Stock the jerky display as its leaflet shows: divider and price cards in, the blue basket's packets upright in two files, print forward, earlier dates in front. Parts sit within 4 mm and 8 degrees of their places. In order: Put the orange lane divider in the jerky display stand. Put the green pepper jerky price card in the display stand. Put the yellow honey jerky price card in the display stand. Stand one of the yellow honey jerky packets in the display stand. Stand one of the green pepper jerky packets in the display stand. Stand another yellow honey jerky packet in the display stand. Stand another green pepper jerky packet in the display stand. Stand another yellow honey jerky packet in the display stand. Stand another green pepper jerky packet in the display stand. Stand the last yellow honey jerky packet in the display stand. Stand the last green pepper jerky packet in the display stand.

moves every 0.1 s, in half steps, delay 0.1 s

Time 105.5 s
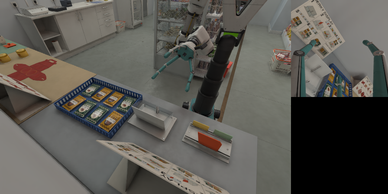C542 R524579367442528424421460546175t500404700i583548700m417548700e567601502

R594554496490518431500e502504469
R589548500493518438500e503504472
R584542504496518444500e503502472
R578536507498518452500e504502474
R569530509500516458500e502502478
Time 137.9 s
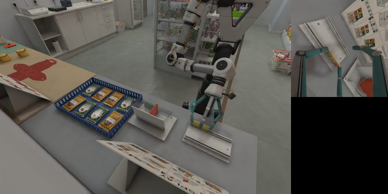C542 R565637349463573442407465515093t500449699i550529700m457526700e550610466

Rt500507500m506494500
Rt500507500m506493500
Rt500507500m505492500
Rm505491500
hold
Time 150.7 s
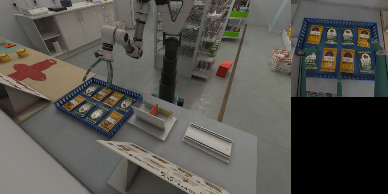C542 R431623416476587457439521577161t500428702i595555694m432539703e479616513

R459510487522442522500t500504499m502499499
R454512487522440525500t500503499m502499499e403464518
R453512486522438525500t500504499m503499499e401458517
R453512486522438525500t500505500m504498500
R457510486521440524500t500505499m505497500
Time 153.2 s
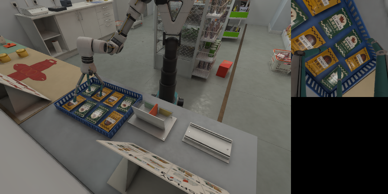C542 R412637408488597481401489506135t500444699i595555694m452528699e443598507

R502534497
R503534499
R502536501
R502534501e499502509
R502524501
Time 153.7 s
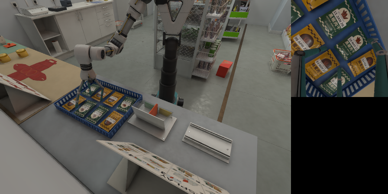C542 R412645407491599486400492505135t500444699i595555694m452528699e444598503

hold
hold
hold
Rt500507500m509495500
hold
Rm509495500
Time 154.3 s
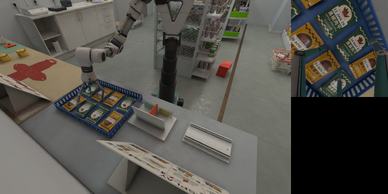C542 R412648407491598485401491505133t500445699i595555694m453527699e444598504

R503496502t500504500m508495500
Rt500506500m508493500
Rt500509500m508491499
Rt500511500m508490499
Rt500511499m507488499
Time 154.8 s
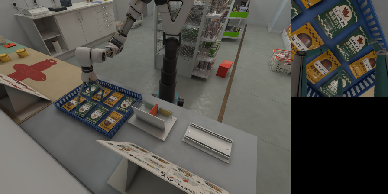C542 R412648407491598485401491505126t500449700i595555694m460526700e444598504

Rm506487499
hold
hold
R502480501
R503460502
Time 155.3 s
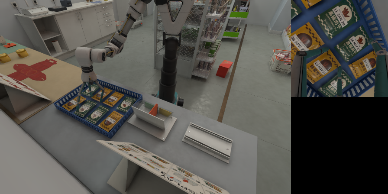C542 R412648407491598485401491505126t500451699i595555694m457525700e444598504

R504436505493500503500
R509422508489500507500
R518410509481500512500
R533402503475502515500
R561400488468502518500
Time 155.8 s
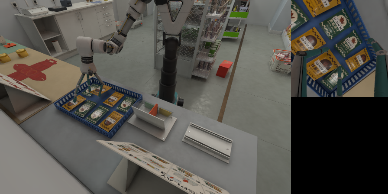C542 R414633408486596478401487506126t500451699i595555694m457525700e443598506

R587404471463502522500e528524519
R608406460460502525500e538526511
R617410453456502527500e542528504
R619410453456502527500
R620412451456500527500
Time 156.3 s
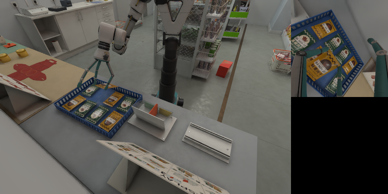C542 R432612399470582452405473514126t500451699i595555694m457525700e449603509

R619412450456500527500
R619416450456500527500e552522475
R620424448457502525500e555520470
R622436445461502523500e557516464
R624454437464502521500e564516459
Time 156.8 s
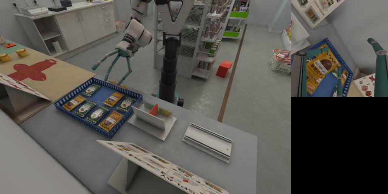C542 R456593387455556430411461525126t500451699i595555694m457525700e461609504

R627468432467500520500e567514454
R630486427471500517500e571510452
R632498423475500515500e571506447
R633506422477500514500e572500445
R632510420478498513500e572494443
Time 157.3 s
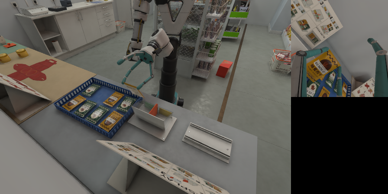C542 R483587370448533421417456536127t500451699i595555694m457525700e477611492

R627510425478498513500e569490443
R617508430481498512500e562486444
R597508444485498510500e550486451
R571504459490498505500e538486464
R540502475493498503500
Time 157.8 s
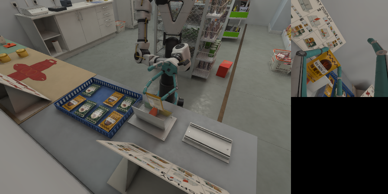C542 R507588355446517417421455542127t500451699i595555694m457525700e493609480

hold
R505498499
hold
hold
R502520504494500506500
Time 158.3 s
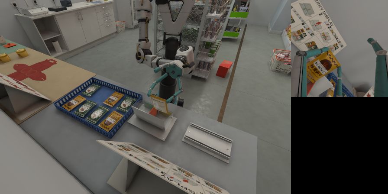C542 R511589353447515417422455542127t500451699i595555694m457525700e496608477

R503546507490500513500
R503582507486500515500
R505600503487500513500e481508516
R504606500489500510500e488504509
R502594497491500507500
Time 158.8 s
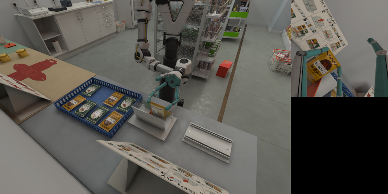C542 R511602353446504416425452546127t500451699i595555694m457525700e493609481

R499562497493500503500
R501530498
hold
hold
hold
R502504504t500501500
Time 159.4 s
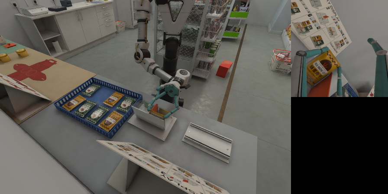C542 R511612353445500416426452548127t500451699i595555694m457525700e492610481

R504510505t500501500m505493499
R506514506t500501500
R506512506m504495500
hold
hold
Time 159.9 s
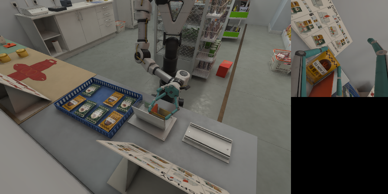C542 R511614353445500416426452548128t500447700i595555694m457523700e493610482

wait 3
R503500502
hold
hold
R502498501
R499496502
R499498502
R501500503
hold
hold
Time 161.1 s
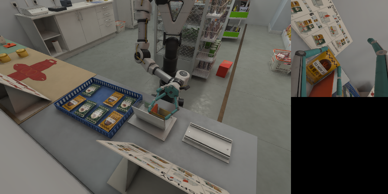C542 R511615353445500416426452548128t500448700i595555694m457523700e493610482

Rt500496500m497502500
R502500501
Rt500496500m496502500
Rt500496500m496502500
Rt500497500
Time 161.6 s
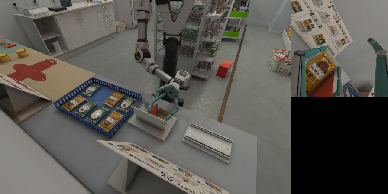C542 R511615354445500416426452548133t500444700i595555694m454525700e493610482

hold
hold
Rt500501500
Rt500502500
Rt500503500
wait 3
R510488515t500486500i472483506m489508500
R519476530t500477499i473484505m484511499
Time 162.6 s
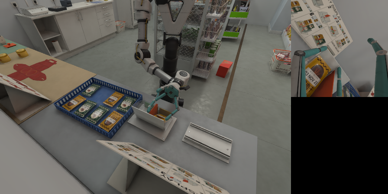C542 R511615354445500416426452548134t500444700i595555694m452527700e493610482

R532462547t500475499i480488503m481512499
R537452555500502496500t500482500i501501500m483510499
R532456545504508481500t500487501i509506500m485509500e532508517
R523466528508516463500e558504504
R512478507511522446500t500497500m496502500e578498491
